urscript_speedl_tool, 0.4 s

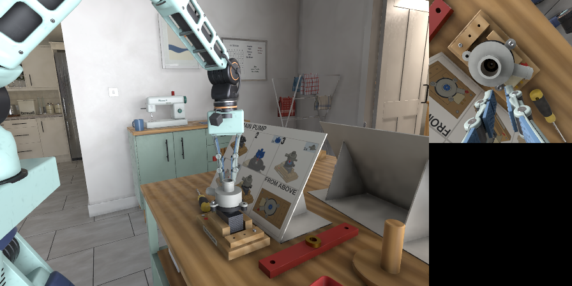R 28 224 643, 0 100 -1, -100 0 7, 18. Base. Camera 374, -1 20 98, 100 4 0

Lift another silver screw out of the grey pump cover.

speedl(in_tool([-0.002, -0.001, 0.014, 0.00, -0.01, -0.01]), a=5)
rq_move(222)
set_base([0.000, 0.000, 0.000])
